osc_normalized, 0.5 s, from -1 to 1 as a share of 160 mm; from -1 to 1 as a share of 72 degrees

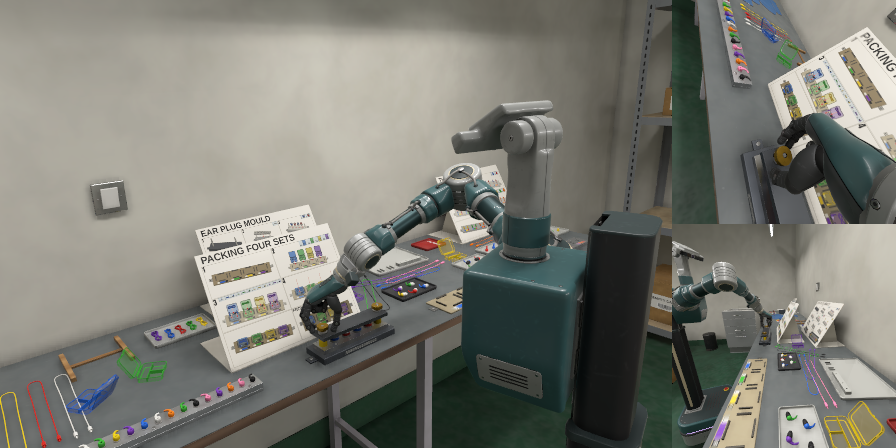R 545 -43 81, 1 -1 -100, 85 52 0, 37, tips 15 21 124, 24 73 125, 6 74 125, -10 40 66, -22 39 60. Base. Camera -186 806 668, 60 -75 -27, -79 -61 -5

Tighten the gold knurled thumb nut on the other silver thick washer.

[0.004, 0.000, 0.004, -0.004, 0.003, 0.444, 0.22, 0.000, 0.000, 0.000, 0.000, 0.000, 0.000, 0.000, 0.000, 0.000, 0.000, 0.000, 0.000, 0.000, 0.000, 0.000, 0.000, 0.000, 0.000]
